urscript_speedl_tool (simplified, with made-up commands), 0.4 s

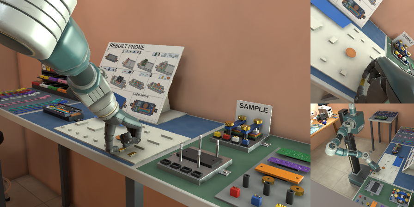R -87 326 752, 0 100 0, 67 0 74, 10, tips 17 29 106, 18 63 107, 6 44 73, -10 40 65, -21 39 59. Base. Camera 332, 0 25 97, 100 -1 0

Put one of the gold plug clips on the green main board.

speedl(in_tool([0.000, 0.000, -0.037, 0.00, 0.00, 0.00]), a=5)
rq_move(255)
set_thumb([0.003, 0.004, -0.001])
set_index([0.003, -0.007, -0.001])
set_middle([0.000, 0.000, -0.006])
set_ring([0.000, 0.000, -0.005])
set_little([0.002, 0.003, -0.006])
set_base([0.000, 0.000, 0.000])
